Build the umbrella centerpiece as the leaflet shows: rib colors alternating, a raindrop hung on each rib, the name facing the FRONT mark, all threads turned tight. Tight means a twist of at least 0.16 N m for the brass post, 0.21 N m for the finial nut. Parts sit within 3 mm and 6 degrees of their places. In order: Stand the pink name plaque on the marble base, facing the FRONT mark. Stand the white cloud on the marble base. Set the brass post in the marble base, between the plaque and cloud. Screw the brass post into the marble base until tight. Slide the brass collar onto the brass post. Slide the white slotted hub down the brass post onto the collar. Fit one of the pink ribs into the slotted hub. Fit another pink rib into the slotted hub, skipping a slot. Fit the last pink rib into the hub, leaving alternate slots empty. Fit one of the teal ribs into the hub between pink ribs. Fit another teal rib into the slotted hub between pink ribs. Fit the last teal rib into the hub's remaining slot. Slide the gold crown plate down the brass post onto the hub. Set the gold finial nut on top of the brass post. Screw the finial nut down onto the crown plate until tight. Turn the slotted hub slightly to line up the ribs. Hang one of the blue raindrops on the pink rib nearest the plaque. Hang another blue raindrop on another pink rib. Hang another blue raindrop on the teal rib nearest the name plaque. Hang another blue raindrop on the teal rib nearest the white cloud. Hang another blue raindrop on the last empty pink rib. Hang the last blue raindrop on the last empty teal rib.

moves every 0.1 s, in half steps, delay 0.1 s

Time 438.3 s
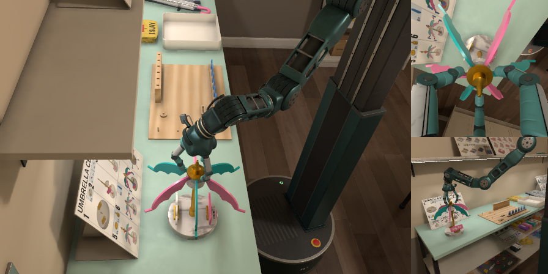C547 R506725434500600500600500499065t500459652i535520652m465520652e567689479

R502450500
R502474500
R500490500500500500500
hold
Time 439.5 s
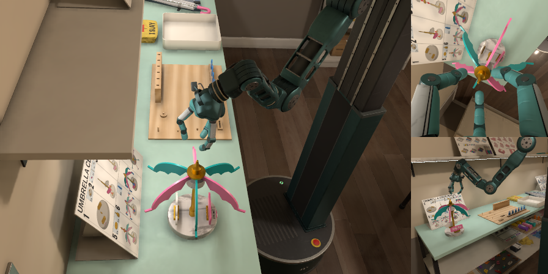C547 R505707448477595481597521489049t500466652i528516652m471517652e572700490

R460496623493528517500t500504500
R458504623496530511500t500506499i492496498m508496498
R460510623499528508500t500515495i481489492m519489492
R462514623501528506500t500503500i496497499m504498499
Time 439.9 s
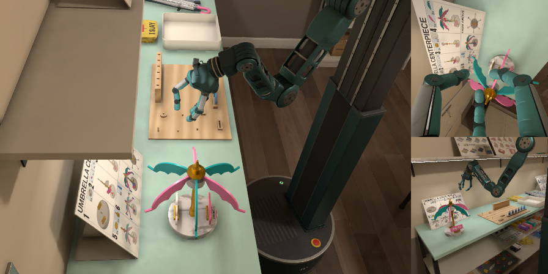C547 R497706474461590480590532469042t500470652i525514652m474515652e574707504

R464518624503528505500t500496501i505503502m495503502
R466522624504530501500t500492503
R468528622504530499500
R470530623507528497500
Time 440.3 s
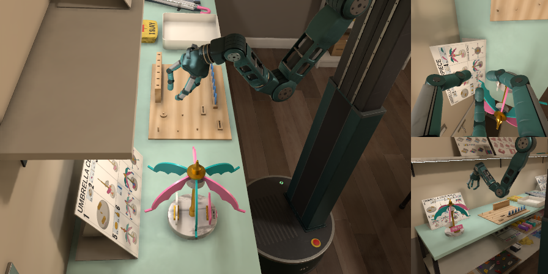C547 R489709500455589489581534452037t500472652i522513652m477513652e574709513

R476532624507528497500
R482532625505528495500
R486534623505528495500
R490534624505528493500
